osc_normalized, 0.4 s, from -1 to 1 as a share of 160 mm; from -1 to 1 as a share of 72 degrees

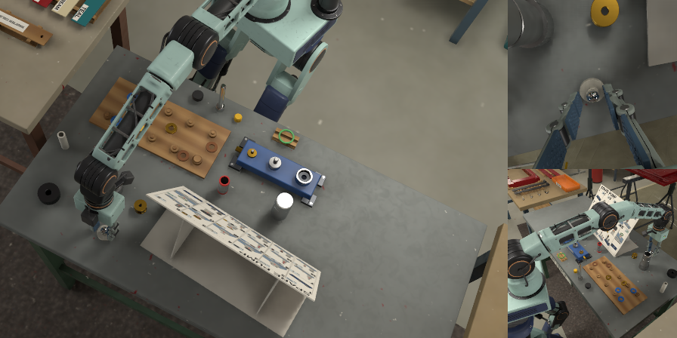R 746 111 36, 9 2 -100, -23 97 0, 36. Base. Camera 978 559 1495, -38 -18 -91, -64 75 12

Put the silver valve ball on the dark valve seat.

[0.000, 0.000, 0.000, 0.000, 0.000, 0.000, 0.86, 0.000, 0.000, 0.000]
